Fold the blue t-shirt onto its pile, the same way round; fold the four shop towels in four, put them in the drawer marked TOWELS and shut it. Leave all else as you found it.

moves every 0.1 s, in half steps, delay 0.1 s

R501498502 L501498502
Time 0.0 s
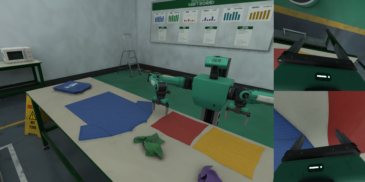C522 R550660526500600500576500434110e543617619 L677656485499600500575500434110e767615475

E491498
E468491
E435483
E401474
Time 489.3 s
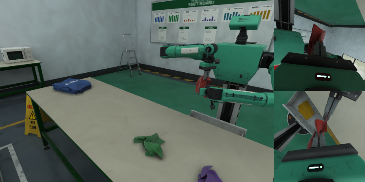C522 R626589518500600500406500467003e565549587 L622606506513529595401500513002e707593446

hold
hold
L503498503500500500495
hold
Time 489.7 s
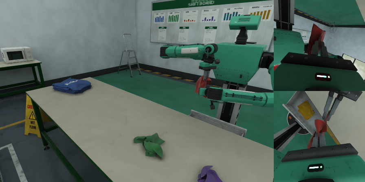C522 R626589518500600500406500467003e565549587 L622606506513529595401501513002e707593446

hold
hold
hold
hold
hold
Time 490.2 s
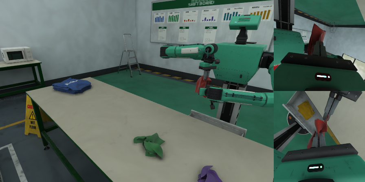C522 R626589518500600500406500467003e565549587 L622606506513529595401501513002e707593446

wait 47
R503484500500502500500 L503484497499498501500
R501470501500504500500 L503466494496496501500e505476487
R501454501500508500500e503472500 L506446492493492501500
R501446501500510500500e503464503 L507434490490490501500
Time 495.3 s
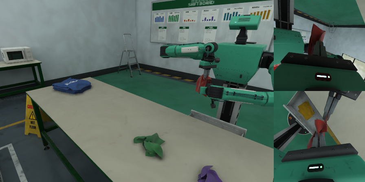C522 R626585518500600500405500469003e566545587 L622601506511531594401500511002e708589444

R501440501500512500500e504464502 L510426490490490501500
R500442503500512500500e506474497 L512426489489490500500
R499444501500512500500e506474497 L510426490489490500500
R499446501500512500500 L512426489487490501500
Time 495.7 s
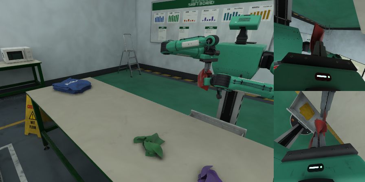C522 R626572519501600500402501479003e567538587 L624584503503540592400501503002e712579439

R499446501501514501500 L513428490486488500500
R499450501501518501500e510456504 L514432489483486500500
R499456501500518500500e510448516 L517436492483486500500
R497460503499516501500e508458514 L517442492484488498500
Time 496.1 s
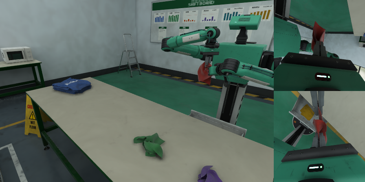C522 R625561518500600500400500491003e568529589 L626570500494550586400500493002e716568435

R497468503500512500500e506476506 L514454495487490498500
R499478501500508500521 L510468496492492500500
R500488500500506500500 L506482497
L503494500
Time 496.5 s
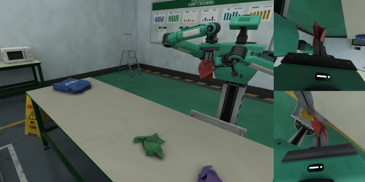C522 R624556519500600500400500498024e569525590 L628563499489556582401500487002e719561433

hold
hold
hold
R501498504 L503496503499500501500
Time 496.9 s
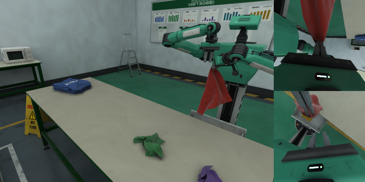C522 R624556519500600500400500498024e569525590 L628563499490555583401500487002e719561433

R496488507500506497500 L507492499494498500500
R488478514502514493503 L511488495489494497500
R480468522504524490500 L517482492482492495500
R475462529505532487503e498484544 L521476491477490497500
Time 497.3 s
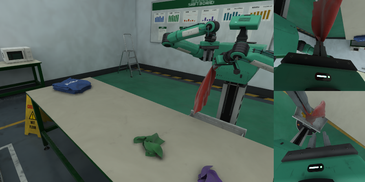C522 R622554520504600501400504505027e569525594 L629561498488560579401501484002e721557432

R474464528506534486500e498484547 L523474489475488497500e521444496
R474472525506534486500e495496541 L521478491475486494500
R475484521507532485500e491510534 L519482491478488494500
R477494519507532482500e489518532 L516486490478490494500
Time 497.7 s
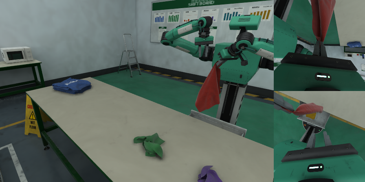C522 R617547526515599503406513530029e568523603 L634556496484574566403501475002e725545432

R477506516509532480500e489522532 L516486493480490494500
R474516516510530479503 L517486495482490493500
R473526515510528479500 L518488496482492493500
R473532512510528479500 L517486495482492493500
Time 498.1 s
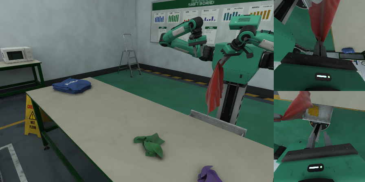C522 R610550529532595504420525554032e565529611 L637553494484584552405502468002e727537433

R472540508510530479500 L517486495483492494500
R470544506509530478500 L516488496483490494500
R472548505509528478500e492538532 L516490496482490493500
R473552504510528479503e495532530 L516490496482492493500
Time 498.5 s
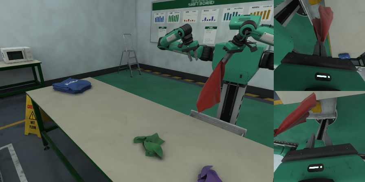C522 R604558530546589503436532570032e563537618 L640551493485590541408502462002e727530434

R473556501510530479500 L514490495482492493500
R475558499509530480500 L514492495483490491500
R477558500509528480500 L513492496485490493500
R480558497510528479500 L513492496483492494500
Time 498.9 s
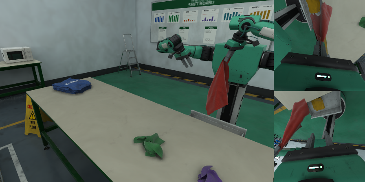C522 R598571530560580497458534584035e562545624 L642550492488595529411502455002e727524436

R485554495510528479500 L511494497482492493500
R489552494509528478500e500528514 L510494496482492493500
R493548493509528478500 L509496497483492494500
R497544491508528476503 L507496499487492495500
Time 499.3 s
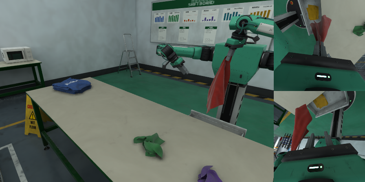C522 R594584529573568488485532593035e562552628 L644548491492599514414500449002e725518439

R504542490508524473500 L506498500492492494500e494482508
R507542487506522472500 L506498500494494497500
R509542486505520470500 L506498500494494497500
R510540485506520469500 L506498500494494497500
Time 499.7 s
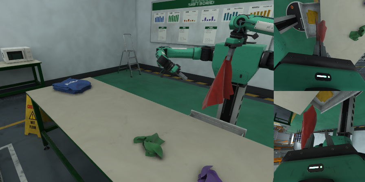C522 R594592527581555479505529596038e563559631 L644548491494599509416500445002e725515441

R512538483506520469500 L506496500494494497500
R515540481506522469500 L506496500497494497500
R517540478505522470500e506558497 L506498500497494497500
R519540476505520470500e510572499 L504498499494496497500
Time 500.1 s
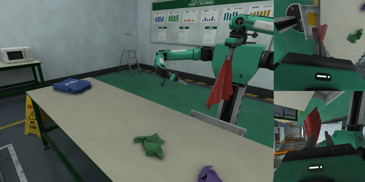C522 R596601523588536469525521594038e564569631 L645548491497600506419501442002e724513442

R523542475506520469500e514578500 L504498499494496497500
R525540474506522469500e517578498 L504498502494494497500
R525538474506520472500e520574500 L504498502496494498500
R523532478505518476503e520564500 L504498502497496497500
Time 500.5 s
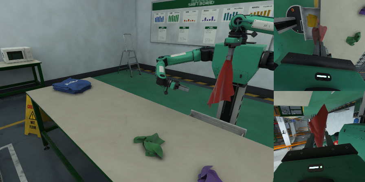C522 R601611516588515455544507589038e567585632 L645548491499600502421500438002e723511443

R519526482505514482500e517550498 L504498499497496497500
R514518486503510486500e513538496
R509508492
hold
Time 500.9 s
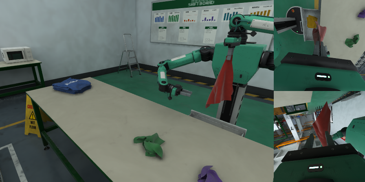C522 R604615513586507449551500586041e570593632 L645548491500600500422500437002e722511444

hold
hold
hold
hold
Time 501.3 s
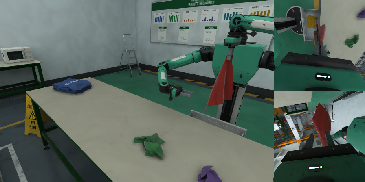C522 R604615513586507449551500586041e570593632 L645548491500600500422500437002e722511444

hold
hold
R504498499 L504498499
hold
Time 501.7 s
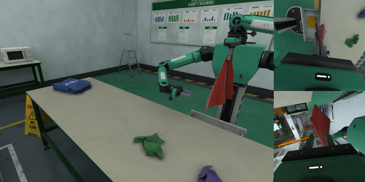C522 R604615513586507449551500586041e570593632 L645548491500600500422501437002e722511444

hold
L506500500
hold
hold
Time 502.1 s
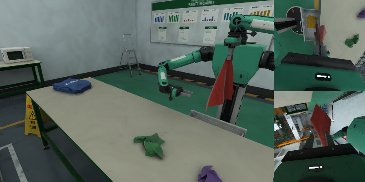C522 R604615513586507449551500586041e570593632 L645548490500600500422500437002e722511443

L503498500
hold
hold
hold
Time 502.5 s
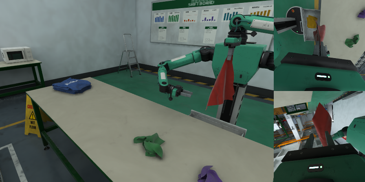C522 R604615513586507449551500586041e570593632 L645548490500600500422501437002e722511443

hold
hold
hold
hold
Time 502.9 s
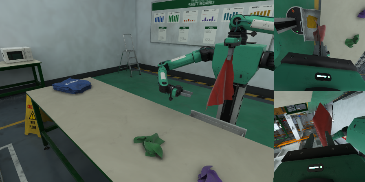C522 R604615513586507449551500586041e570593632 L645548490500600500422501437002e722511443

hold
hold
hold
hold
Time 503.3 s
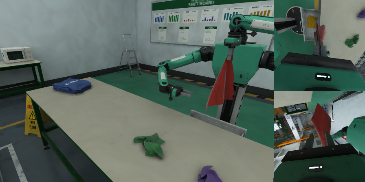C522 R604615513586507449551500586041e570593632 L645548490500600500422501437002e722511443

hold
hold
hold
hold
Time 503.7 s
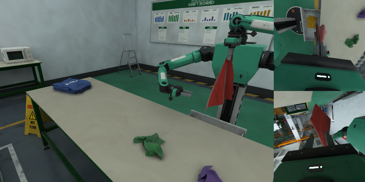C522 R604615513586507449551500586041e570593632 L645548490500600500422500437002e722511443

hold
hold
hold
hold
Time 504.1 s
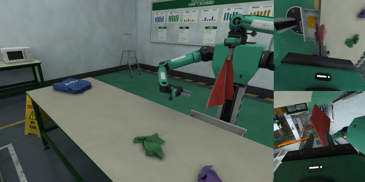C522 R604615513586507449551500586041e570593632 L645548490500600500422501437002e722511443

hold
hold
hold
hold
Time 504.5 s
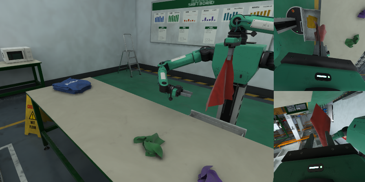C522 R604615513586507449551500586041e570593632 L645548490500600500422501437002e722511443

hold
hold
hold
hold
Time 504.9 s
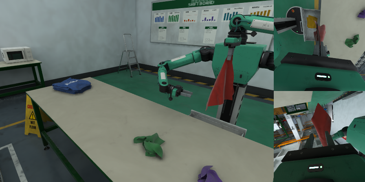C522 R604615513586507449551500586041e570593632 L645548490500600500422500437002e722511443

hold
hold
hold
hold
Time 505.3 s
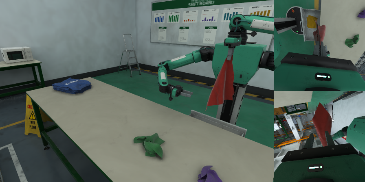C522 R604615513586507449551500586041e570593632 L645548490500600500422501437002e722511443

R504496499 L503498500501492499500
Re504512496 L503498500502482496500
R506494497 L506498500503474494500
R506496497500502500500e506516497 L504498502504468493500
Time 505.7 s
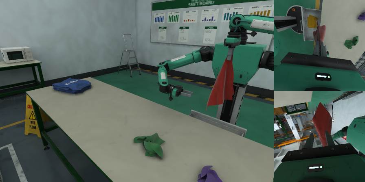C522 R604615513586507449551500586041e570594632 L645548490502600501428503431002e722510444

R506492497e506516497 L506498500504466493500
R506494497e507516496 L504498502504466493500
R507494496e506514494 L503498500504466493500
R506496494e506514494 L503498500506464492500
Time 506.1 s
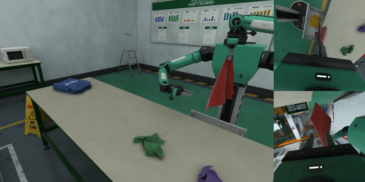C522 R605614512585507448552500585041e572597632 L645548490507600507451510414002e722509445

R506496494500502500500e506514494 L504498499506464492500
R504492496e506514497 L504498502506464492500
R509494497e506514494 L504500502506466492500
R507494496e506514494 L504498502504466493500
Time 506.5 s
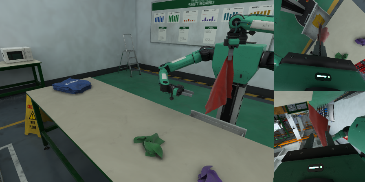C522 R605613511585507447553500585041e573600632 L645548490511599513473515405002e722508445

R506494494e506514494 L503498500504464493500
R504494496500502500500e506516494 L503498500506464492500
R506494497e507514496 L503498500506466492500
R506494497e506514494 L503498500504466493500
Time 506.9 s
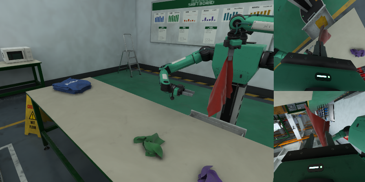C522 R606612510584507447554500584041e574602632 L645548490512597521502521402002e723507445

R507494496e506514492 L503498500504464493500
R507496496e507516493 L504498502506464492500
R506494494500502500500e507514493 L504498499506466492500
R506494494e507514493 L503498500507466490500
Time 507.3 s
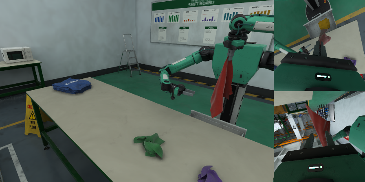C522 R607612509584507446554500584041e576605631 L645548491512596527526523406002e725506445

R507494496 L504498502507468487500
R507494496500502500500 L504498502510470485500
R506494497 L504498502512470483500
R504494496 L504498502512470483500e500502500
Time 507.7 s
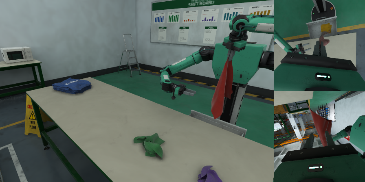C522 R608611508583507445555500583041e576606631 L645548490514592536549525417002e726507445

R506494494 L504498502510470485500
R507494496500502500500 L504496502510470485500
R507494496 L504496502512470483500
R507496496 L504498502512468483500
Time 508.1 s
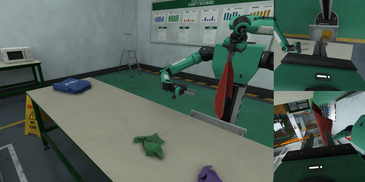C522 R608610507583507444556499583041e576606630 L646547491516586548572524434002e727507444

R506494494499502501500 L503498500512468483500e503518489
R506494494 L503498500512470483500e502530482
R507494496500502500500 L503498500510470485500e502538479
R507494496 L503498500510470485500e505540479
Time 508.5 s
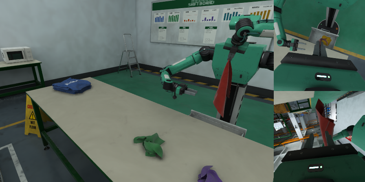C522 R609609506582507443557500582041e576606630 L646547491514581558586520452002e729512441

R507494496500502500500 L504498502512470483500e508542479
R507494496 L504496502512470483500e506540480
R507496496 L503496500512470483500e507540482
R507494496500502500500 L501498499510470485500e509538483
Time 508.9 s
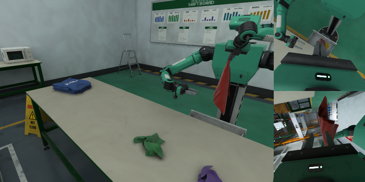C522 R610608505582507443558500582041e576606629 L646547491509573568597510477002e731520437

R506494497 L501500499510472485500e509540483
R506496497 L503498500510474487500e507540485
R504496496 L501498501507480490500e503532489
L501498501504486493500
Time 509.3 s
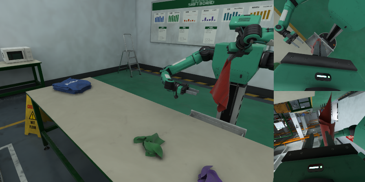C522 R611608504581507442558500581041e576606629 L646547490503568573600502494002e733527434

L501498501e499514496
L504498502501498499500
hold
L501498501
